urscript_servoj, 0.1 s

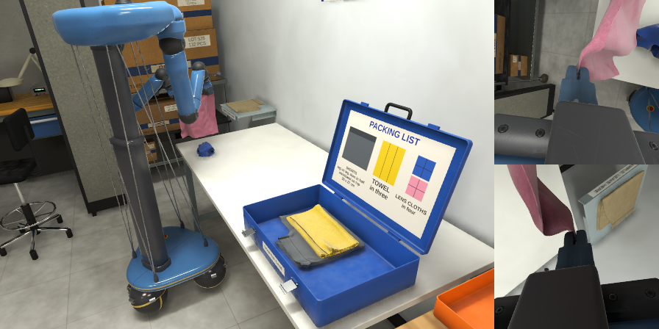R joints -23 4 129 -2 -92 -116, 512 -42 360, 61 22 -76, 47 68 57, 2. L joints -50 -12 144 -40 -109 -13, 359 95 349, 61 22 -76, -47 -67 -57, 2. Torso joints 836. Base. Camera -1092 -1414 850, 73 52 -43, 55 -83 -7
servoj([-0.3989, 0.0740, 2.2455, -0.0357, -1.6130, -2.0291]) # right
rq_move(250) # right
servoj([-0.8735, -0.2177, 2.5057, -0.7047, -1.9052, -0.2300]) # left
rq_move(249) # left
set_torso([0.836])
set_base([0.000, 0.000, 0.0000])

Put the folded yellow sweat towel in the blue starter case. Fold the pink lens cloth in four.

servoj([-0.4423, 0.0546, 2.2627, -0.0567, -1.5965, -1.9910]) # right
rq_move(253) # right
servoj([-0.8847, -0.2657, 2.5393, -0.7238, -1.8979, -0.2250]) # left
rq_move(246) # left
set_base([0.000, 0.000, -0.0001])
